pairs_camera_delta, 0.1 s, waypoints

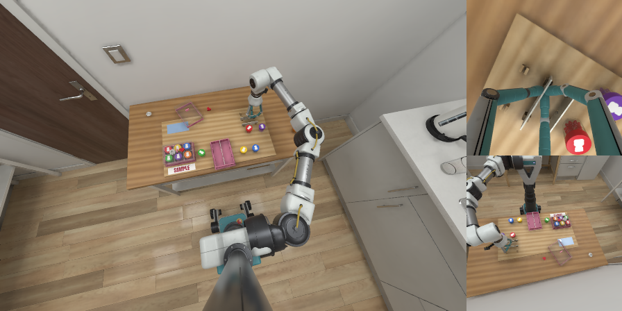R 124 -257 1020, 1 36 93, 20 92 -35, 0, tips 0 -7 198, 4 3 199, -4 4 199. Base. Camera 896, 0 -36 -93

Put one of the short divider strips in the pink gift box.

position x=-4 y=-6 z=-29 rotation rx=+0.6 ry=+0.0 rz=+0.0 grip=+8 thumb thumb_x=+0 thumb_y=+12 thumb_z=-5 index index_x=-15 index_y=-10 index_z=-7 middle middle_x=+15 middle_y=-10 middle_z=-7 | base forward=+0 left=+0 turn_left=+0.0
